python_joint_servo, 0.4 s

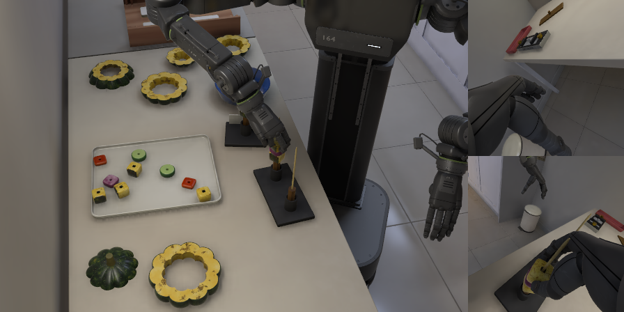R joints 89 61 -101 121 95 -41 8, 421 -114 936, -23 18 -96, 62 79 0, 29, tips 12 17 104, 20 59 106, 6 59 106, -8 36 47, -19 35 43. L joints 51 65 -64 119 41 -66 57, 502 260 886, 0 0 -100, -100 0 0, 81, tips 13 10 103, 18 -89 104, 3 -90 105, -11 -90 102, -24 -88 86. Torso joints 705. Base. Camera 1397 91 1850, -68 -22 -70, -31 95 0
right.servo_j([1.555, 1.068, -1.769, 2.116, 1.665, -0.713, 0.143])
right.gripper.move(0.029)
right.move_thumb(0.012, 0.017, 0.104)
right.move_index(0.020, 0.059, 0.106)
right.move_middle(0.006, 0.059, 0.106)
right.move_ring(-0.008, 0.036, 0.047)
right.move_little(-0.019, 0.035, 0.043)
left.servo_j([0.897, 1.141, -1.123, 2.077, 0.724, -1.155, 0.999])
left.gripper.move(0.081)
left.move_thumb(0.013, 0.010, 0.103)
left.move_index(0.018, -0.089, 0.104)
left.move_middle(0.003, -0.090, 0.105)
left.move_ring(-0.011, -0.090, 0.102)
left.move_little(-0.024, -0.088, 0.086)
torso.move(0.705)
base.move(0.000, 0.000, 0.000)

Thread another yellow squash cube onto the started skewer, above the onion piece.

right.servo_j([1.570, 1.097, -1.744, 2.092, 1.733, -0.750, 0.082])
right.gripper.move(0.046)
right.move_thumb(0.012, 0.009, 0.104)
right.move_index(0.020, 0.069, 0.106)
right.move_middle(0.006, 0.069, 0.106)
right.move_ring(-0.008, 0.034, 0.050)
right.move_little(-0.019, 0.035, 0.044)
left.servo_j([0.897, 1.142, -1.123, 2.078, 0.724, -1.155, 1.000])
